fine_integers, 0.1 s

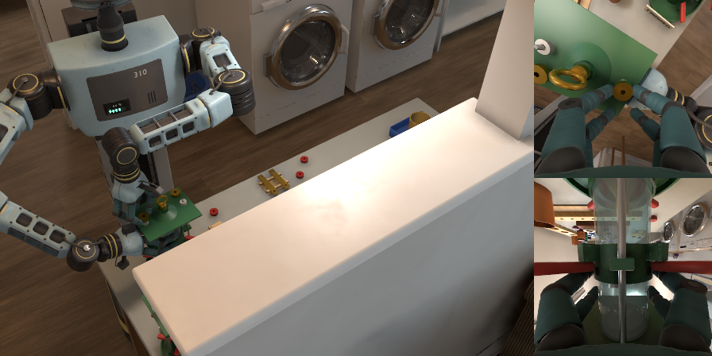R 414 -32 155, -17 95 -27, -99 -17 0, 70, tips 19 -42 131, 19 44 131, -19 40 131, -19 -39 131. L 408 -91 242, 0 -1 -100, 62 -78 0, 21, tips 19 18 131, 19 -19 131, -19 -18 131, -19 18 131. Base. Camera 1428 -197 1343, -64 29 -71, 42 91 -2
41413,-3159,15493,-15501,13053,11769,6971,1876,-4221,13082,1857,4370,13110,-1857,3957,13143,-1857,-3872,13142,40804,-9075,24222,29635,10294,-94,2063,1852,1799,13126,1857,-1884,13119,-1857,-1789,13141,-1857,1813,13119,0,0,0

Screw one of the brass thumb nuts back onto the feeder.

41405,-3158,15463,-15513,13055,11753,5470,1881,-3132,13058,2057,2670,13010,-1657,2457,12941,-1657,-2502,13035,40798,-9212,24267,29192,11519,-99,2667,1852,2266,13019,1857,-2142,12964,-1857,-2410,13137,-1857,2434,13116,-1,10,-2
